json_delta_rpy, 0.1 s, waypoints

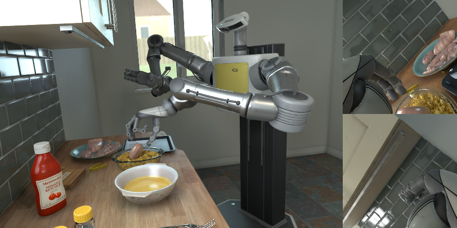R 503 -218 317, 63 77 11, 72 -63 28, 104, tips 9 -10 133, 25 112 135, 7 113 135, -11 113 131. L 658 68 99, 35 -14 -93, -71 61 -36, 48, tips 13 -19 134, 26 -82 136, 7 -83 135, -11 -43 71. Camera 1036 889 370, -52 -83 -20, -84 54 -6

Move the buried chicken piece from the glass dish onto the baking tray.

{"right": {"position": {"x": 0.6, "y": 0.1, "z": -0.1}, "rotation": {"roll": -0.1, "pitch": 0.0, "yaw": 0.0}}, "left": {"position": {"x": 12.8, "y": -10.7, "z": -33.5}, "rotation": {"roll": 5.4, "pitch": -6.2, "yaw": -5.0}, "thumb": {"thumb_x": -0.1, "thumb_y": -0.5, "thumb_z": 0.0}, "index": {"index_x": 0.0, "index_y": 0.7, "index_z": 0.0}, "middle": {"middle_x": 0.0, "middle_y": -0.5, "middle_z": 0.0}, "ring": {"ring_x": 0.0, "ring_y": 0.0, "ring_z": -0.1}}}
